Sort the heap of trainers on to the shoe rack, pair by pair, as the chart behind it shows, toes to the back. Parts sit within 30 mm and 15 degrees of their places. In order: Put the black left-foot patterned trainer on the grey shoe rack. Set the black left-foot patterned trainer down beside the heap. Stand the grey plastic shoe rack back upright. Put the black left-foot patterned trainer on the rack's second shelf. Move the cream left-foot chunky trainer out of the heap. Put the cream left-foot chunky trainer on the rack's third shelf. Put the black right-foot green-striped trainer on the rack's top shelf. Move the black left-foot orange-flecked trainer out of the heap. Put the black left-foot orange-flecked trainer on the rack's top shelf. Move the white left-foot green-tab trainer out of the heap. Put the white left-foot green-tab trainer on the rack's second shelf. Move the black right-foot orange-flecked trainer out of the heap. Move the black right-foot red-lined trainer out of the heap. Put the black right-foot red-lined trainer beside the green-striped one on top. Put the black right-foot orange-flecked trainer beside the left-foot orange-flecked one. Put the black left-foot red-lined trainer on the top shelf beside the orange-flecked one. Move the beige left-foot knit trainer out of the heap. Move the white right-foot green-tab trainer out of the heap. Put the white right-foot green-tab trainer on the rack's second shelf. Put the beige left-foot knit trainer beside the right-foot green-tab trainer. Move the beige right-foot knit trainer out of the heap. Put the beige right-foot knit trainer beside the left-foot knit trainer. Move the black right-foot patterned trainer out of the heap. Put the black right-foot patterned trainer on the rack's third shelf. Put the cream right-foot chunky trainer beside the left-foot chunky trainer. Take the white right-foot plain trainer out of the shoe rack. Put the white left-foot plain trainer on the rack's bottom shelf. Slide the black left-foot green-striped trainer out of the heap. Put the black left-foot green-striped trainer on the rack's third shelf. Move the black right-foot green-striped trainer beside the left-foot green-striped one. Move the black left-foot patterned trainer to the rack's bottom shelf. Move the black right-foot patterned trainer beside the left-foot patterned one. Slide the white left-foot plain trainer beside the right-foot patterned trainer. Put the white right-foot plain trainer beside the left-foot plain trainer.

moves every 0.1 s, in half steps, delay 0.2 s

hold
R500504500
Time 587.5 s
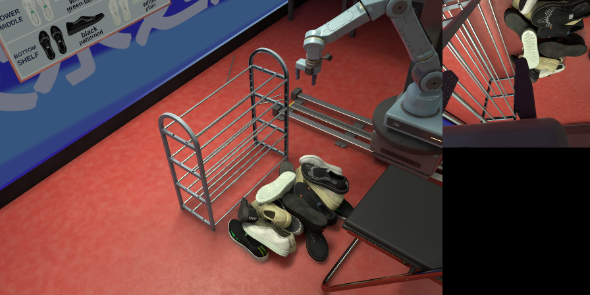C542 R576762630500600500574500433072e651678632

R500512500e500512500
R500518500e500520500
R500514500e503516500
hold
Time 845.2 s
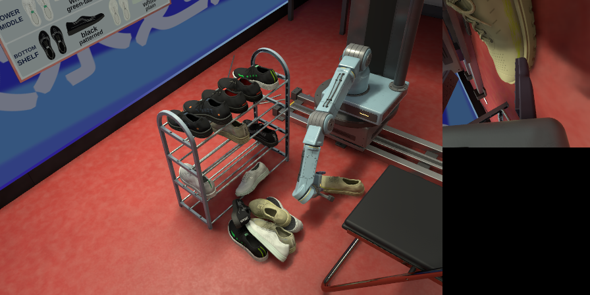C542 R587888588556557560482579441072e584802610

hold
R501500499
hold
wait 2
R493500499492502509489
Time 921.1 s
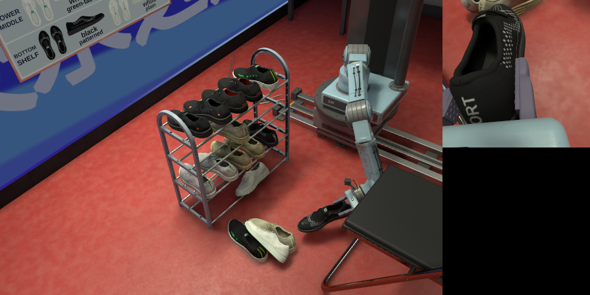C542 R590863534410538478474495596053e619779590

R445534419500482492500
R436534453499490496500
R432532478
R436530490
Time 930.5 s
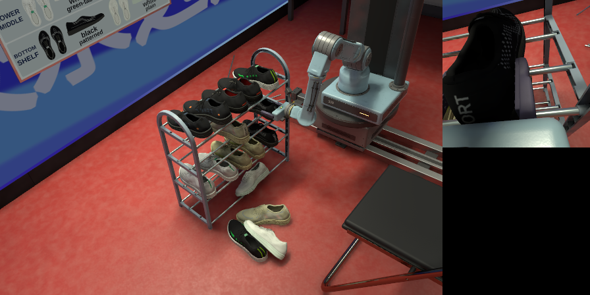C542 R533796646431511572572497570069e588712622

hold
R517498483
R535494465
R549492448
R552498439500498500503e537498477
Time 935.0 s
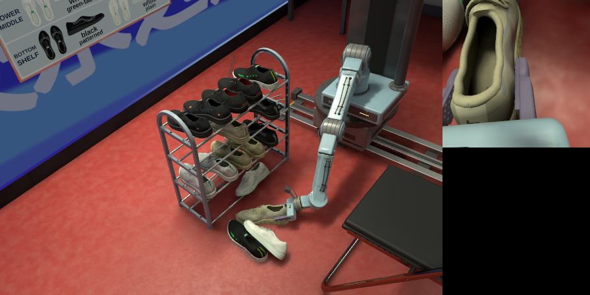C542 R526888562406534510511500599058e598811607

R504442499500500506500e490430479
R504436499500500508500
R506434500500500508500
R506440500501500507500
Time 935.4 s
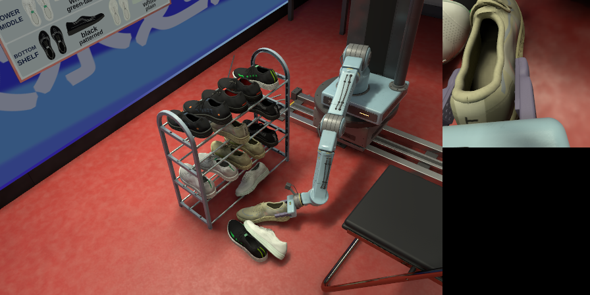C542 R526879562406532509510500599057e595796602

R503446500500502506500
R503464500500502506500
hold
R500498500
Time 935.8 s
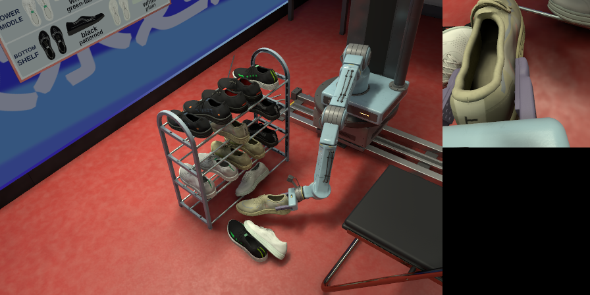C542 R527867562405529510510500599057e596785599

hold
hold
R513480487499490501500
R528462472499478501500
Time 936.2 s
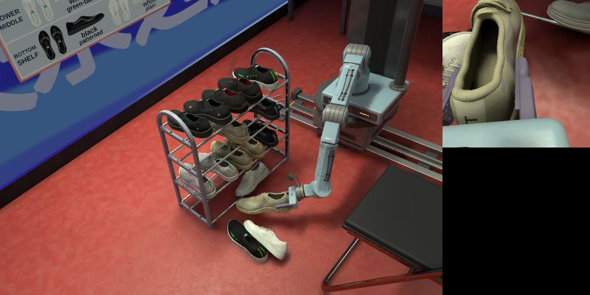C542 R528866562404528510511500599057e597785599

R548446449497462500500e520424483
R565446435499452499500e527416484
R579450418500444494500
R586466411504444490500
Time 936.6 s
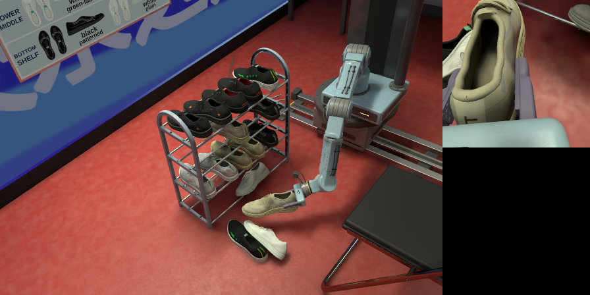C542 R537856552405529484484501599057e601770595

R589490408508448489500
R586514408511454489500e518500493
R576544412511464491500
R565566418510472493500
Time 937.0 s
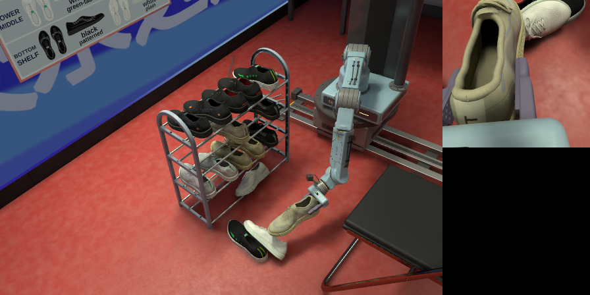C542 R556854532421538452447499585057e607762593

R548582432508480494500
R521584448507488496500
R484568462
R456548468500498500500
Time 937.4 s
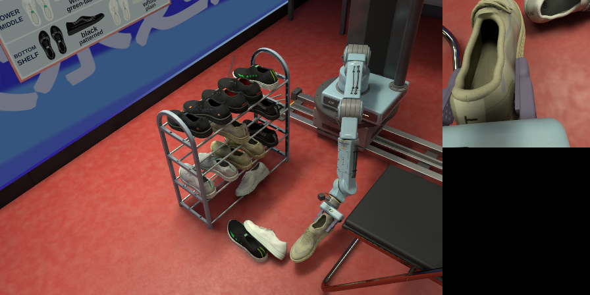C542 R566869517431546444435495576057e611780593

R445532473
R450526479
R469512489497500500500
hold
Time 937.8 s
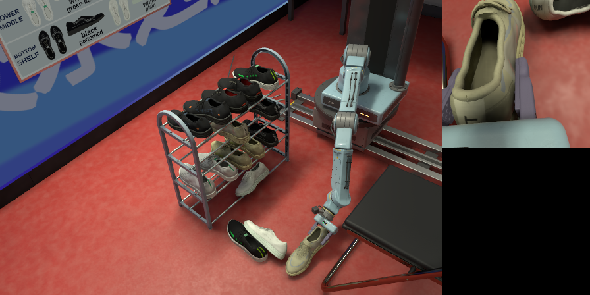C542 R557878511432546443434495575057e608798597

hold
hold
hold
R499500499
hold
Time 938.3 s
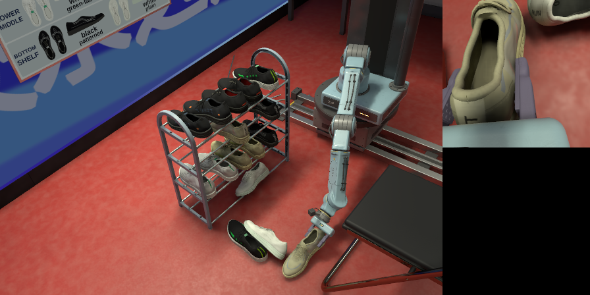C542 R555878511432546443434496575057e607799598

hold
hold
R494500520499504501500
R493500541499506501500e486460494
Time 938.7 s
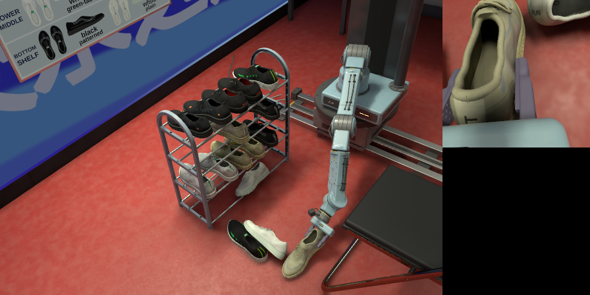C542 R555878511432546443434496575057e607800598

R493498552499508501500
R492496554499512499500
R493498555500512500500
R496498555499510501500
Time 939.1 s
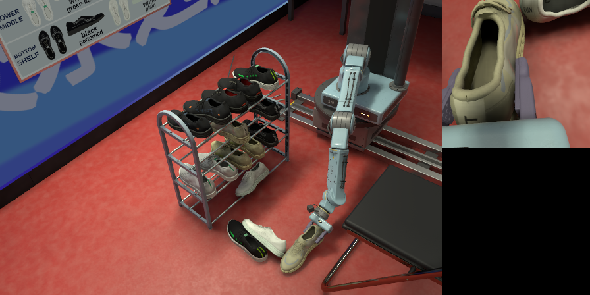C542 R554878519430546446437496578057e604791597

R499500555499510501500
R499498555500512500500
R500498554500510500500
R503498554499510501500
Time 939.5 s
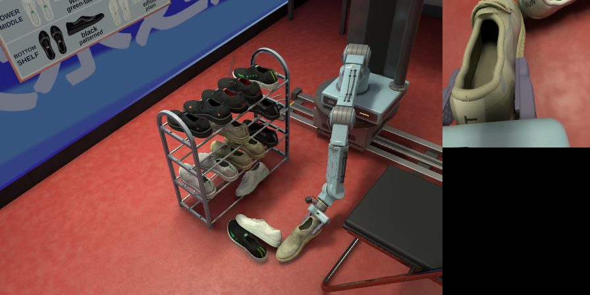C542 R553878530426546450442496582057e604785596

R503500551499510501500e497480500
R504498544500510503500e497486500
R501498530e500490500
Re500498500
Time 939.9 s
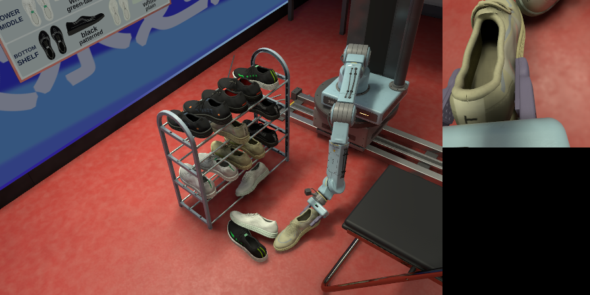C542 R554878542423546456449496586057e603779595

hold
hold
hold
R510500516499502501500
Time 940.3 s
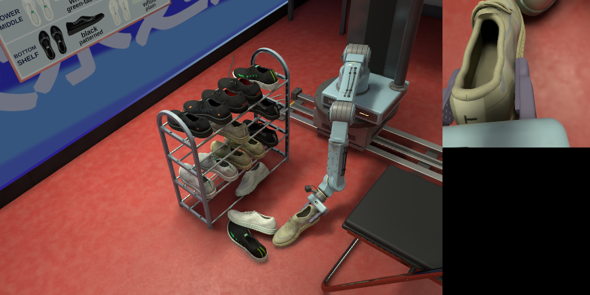C542 R554878545422546458450496587057e603779595

R518498532499504501500
R521498544500506500500
R518498547500506500500
R516500549499506501500
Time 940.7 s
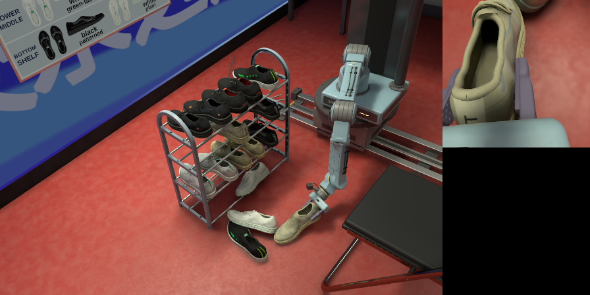C542 R558878550421546459452496588057e604777594

R511500548499506501500
R509498548500506500500
R504498544500506500500
R501498527
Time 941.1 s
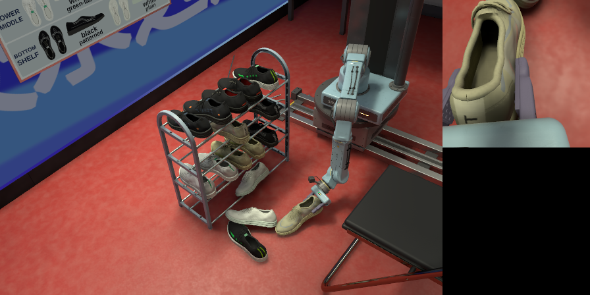C542 R561878561420546462455496589057e606774594

hold
hold
R500500500
R499500504499502501500
R497500520499504501500
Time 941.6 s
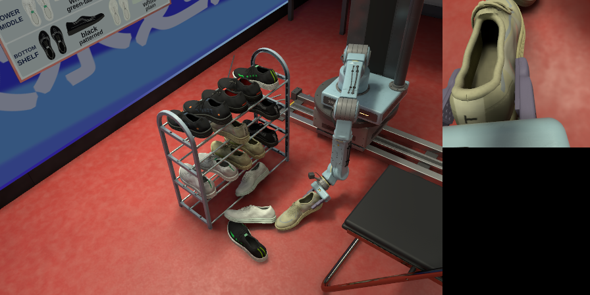C542 R561878564419546463456496590057e606774594

R496500538500506500500e504496499
R494498548499506501500e517500494
R494498551499506501500e513498496
R494498548500508503500e504502499
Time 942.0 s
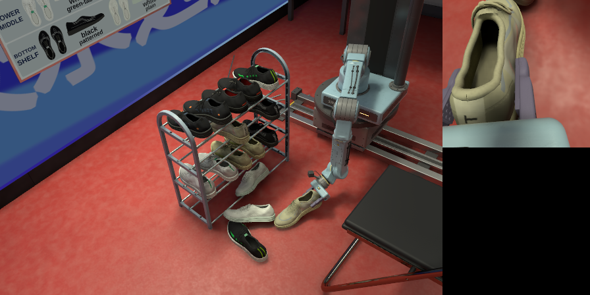C542 R560878569419546464458497591057e606774594

R494498545e496500501
R496498527e496498501
R499500510500502500500
hold
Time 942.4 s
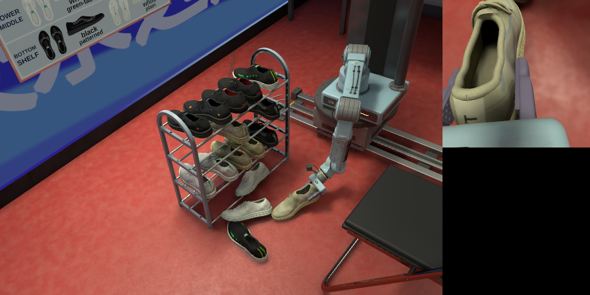C542 R559878580417546468462496592057e607773593

hold
R500498500
R501496499
R511486494
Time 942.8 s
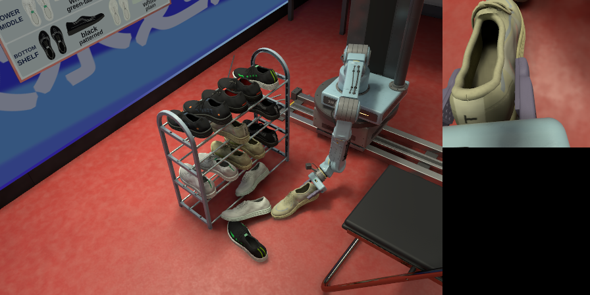C542 R559878580417546468462496593057e607773593

R524472493
R538456501
R545440514499502501500
R534422514499510504500
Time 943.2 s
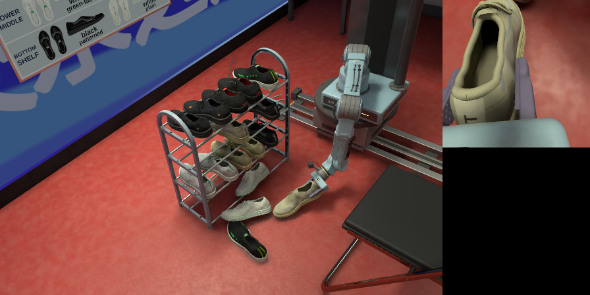C542 R564873580417546468463496593057e610768592

R516408510500520508500
R494396503500530511500
R480386500501540513500
R475378497501546516500e504410521
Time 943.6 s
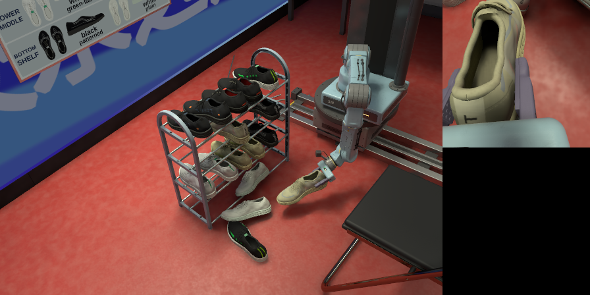C542 R568854582412542480475494597057e616751592

R475378497503548517500e503422523
R473378499503550517500e507434521
R473380499501552518500e510444518
R475380500501552518500e510456516
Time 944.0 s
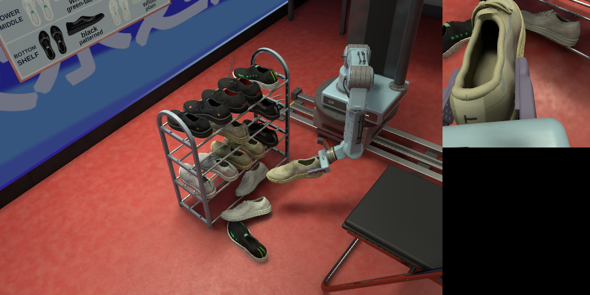C542 R563828582407532514512491599057e616733597

R475380503503554520500e510466513
R476382507504552518500
R477392511503548517500
R482412513503540514500
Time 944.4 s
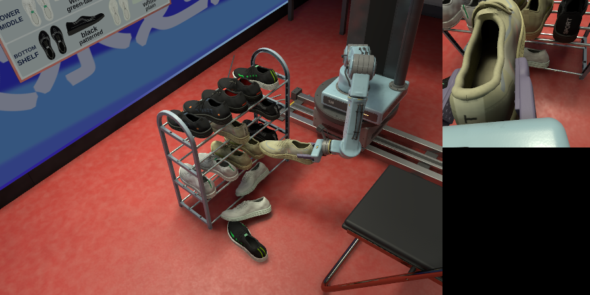C542 R558806583415522547547493588057e618727600

R484440513501528510500
R490468507501514507500
hold
R500500500
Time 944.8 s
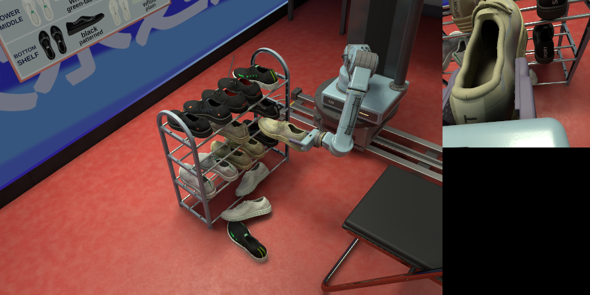C542 R554789586429515569569497572057e619724601

hold
R497500503
R482502516500500500500
R463504531
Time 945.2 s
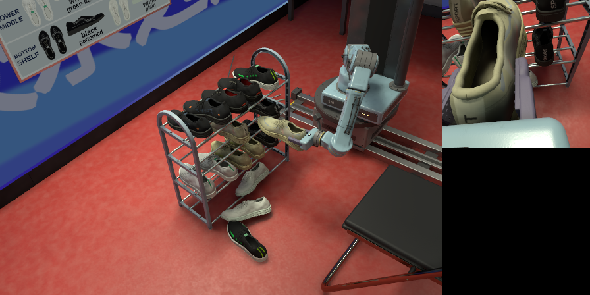C542 R554789586429514569569497572057e619724601

R448502547
R442502555e453482524
R436500561e449480528
R436500564e453484527
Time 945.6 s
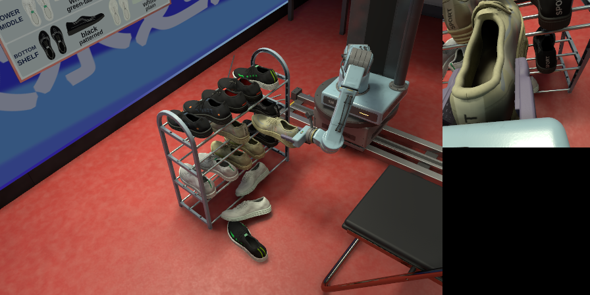C542 R544790595429515569569496572057e611721604

R438500562e460486526
R438500562
R438500562
R439500561500500500500
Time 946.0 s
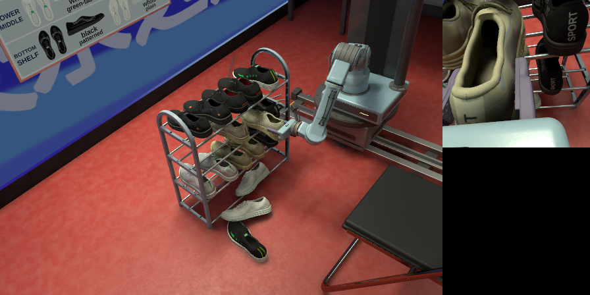C542 R532790607429515568569496572057e604719609

R438500560
R439500558
R448502552
R460506540
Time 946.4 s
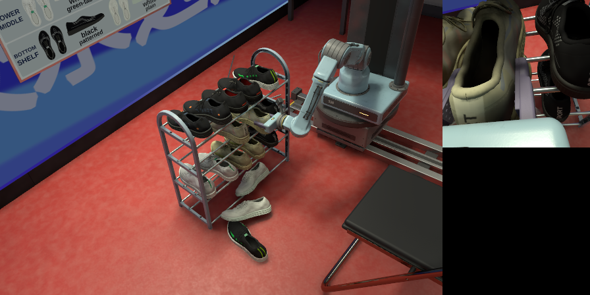C542 R517791622429515569569496572057e593717615

R479516521497500500500
R493524507497500497514
R499518501
R500506500500500500500
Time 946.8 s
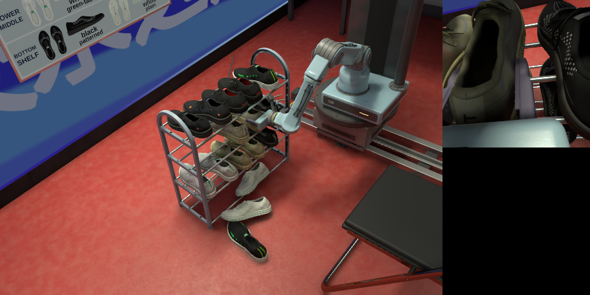C542 R511794627429517568569496572059e588719617

hold
hold
R503502500
R506502503
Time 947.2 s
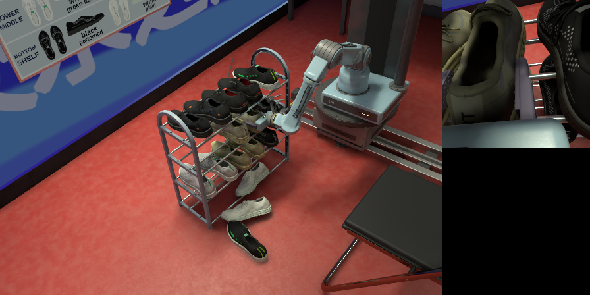C542 R511794627429517568569497572072e588719617

hold
R501500501
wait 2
R518496484e508494500
R538490465
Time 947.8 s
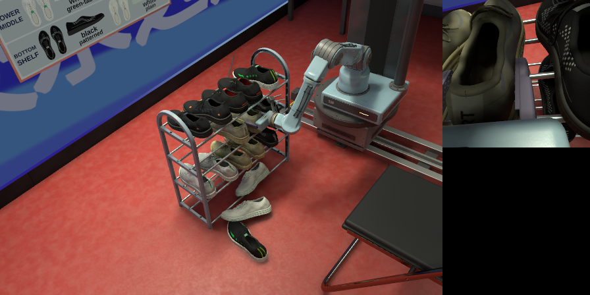C542 R512795628429517568569497572072e588719617

R552488450
R555488448499500499491
R547496459497504494500
R538508470497508489500
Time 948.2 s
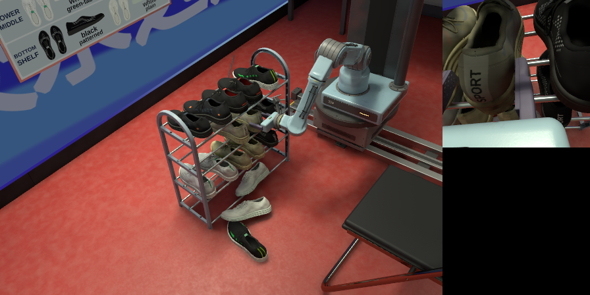C542 R520793620429518568569496572071e595717614

R538528473493516479500
R544544467487522467500
R542556469482528459500
R537566469474530455500
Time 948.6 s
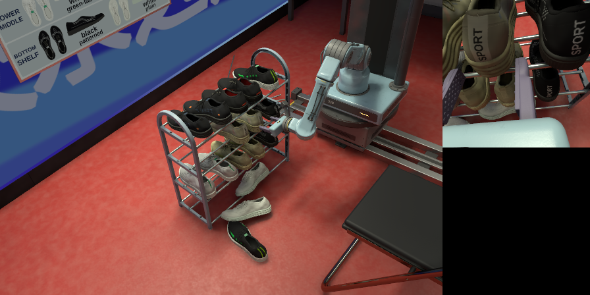C542 R530796613438529573574491567063e595718613

R528572472466530458500e438524526
R523574472459530462500e431522535
R517576472453530468500e429522540
R513578470449528475500e432518545
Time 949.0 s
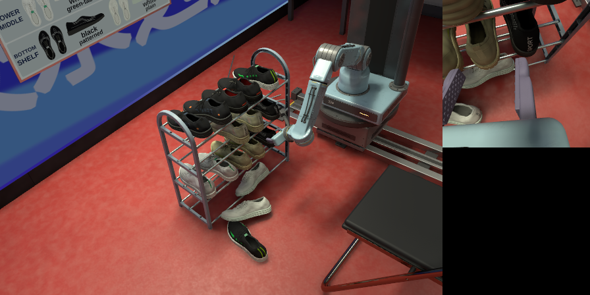C542 R537811606468560573582479554063e584723618

R506580472446526483500e435516551
R499582473442528493500e436516555
R491580475441528503500
R486580475442526510500
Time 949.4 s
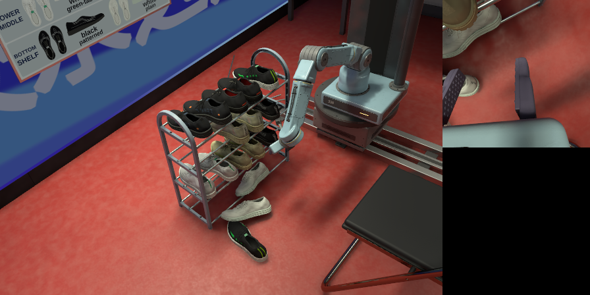C542 R539827600492587549588483544063e570727628

R480576477448524518500
R477572480452526526500
R479562484462524527500
R480552489469520526500e538514445
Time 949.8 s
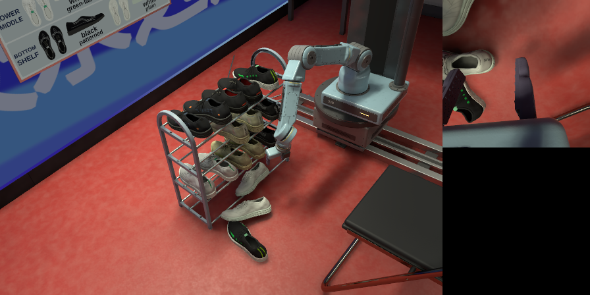C542 R536844594489598514595507529063e564730633

R480546492475520526500e563518419
R480540494479520524500e583532402
R479538496484518524500
R479534496487518524500
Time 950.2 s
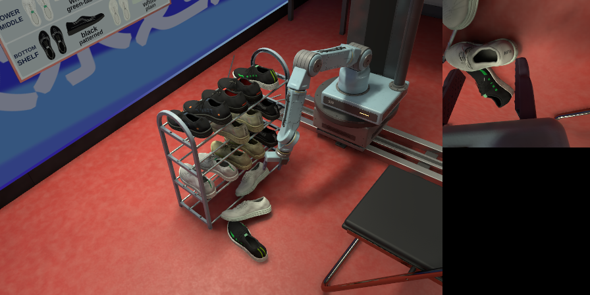C542 R532855592471596496595529510063e576735618

R479532496487520524500
R470538496487524530500
R462548496489532537500
R458554494492538540500
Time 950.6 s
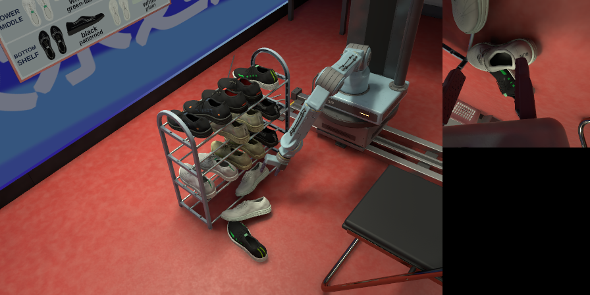C542 R527863591454589492589545493063e597752599

R455558497494544540500
R458554503497544534500
R463542506500536525500
R475526506501524516500
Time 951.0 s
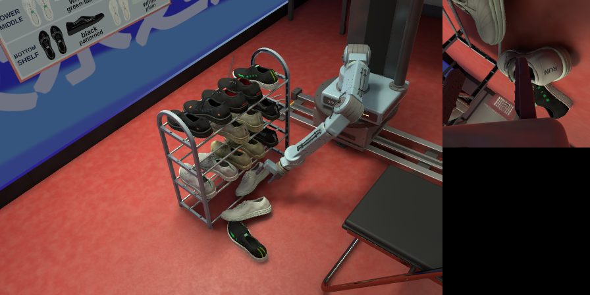C542 R518875590431573504568566467063e611782593

R487512504501512507500
hold
R500500500
hold
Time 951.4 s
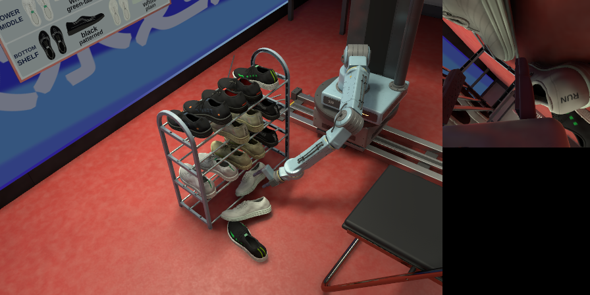C542 R514879591426566515555572457063e610790594

R494508500501500501500
R479522501503500506500
R466534503503500506500
R460538506
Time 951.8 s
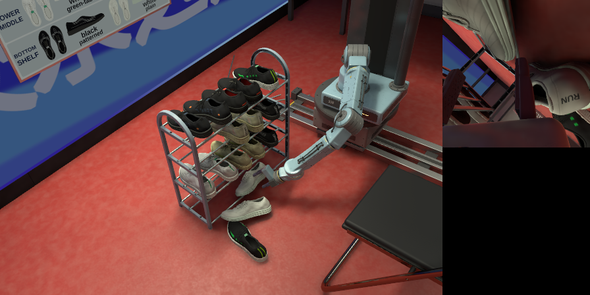C542 R513881591426565516555573458063e609794596

R460534509
R467526507
R473522504
R475520506
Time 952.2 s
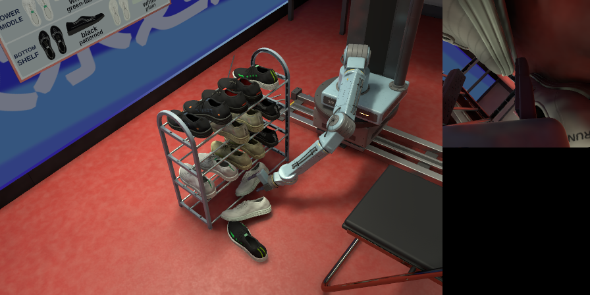C542 R505887592425563517553574459063e603801600

R477514506501498501490
R483502506
R492494506500500500475
R496492504
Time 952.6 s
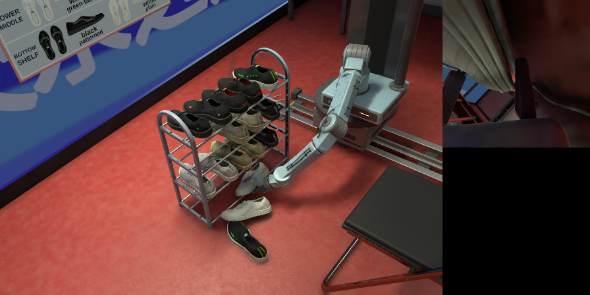C542 R499892593424563516553575460059e597806605

R497496503
hold
hold
hold
